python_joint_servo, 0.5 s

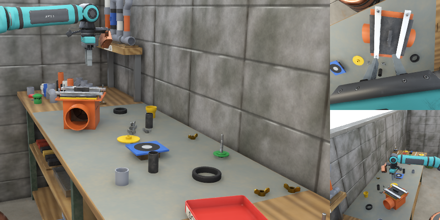R joints -34 6 79 0 94 19, 604 372 304, 0 -1 -100, -26 97 -1, 40. Camera 781 -1529 547, 9 97 -24, 100 -9 2
arm.servo_j([-0.602, 0.113, 1.385, -0.006, 1.642, 0.340])
arm.gripper.move(0.040)

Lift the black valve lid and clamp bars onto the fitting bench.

arm.servo_j([-0.654, 0.073, 1.448, 0.000, 1.618, 0.560])
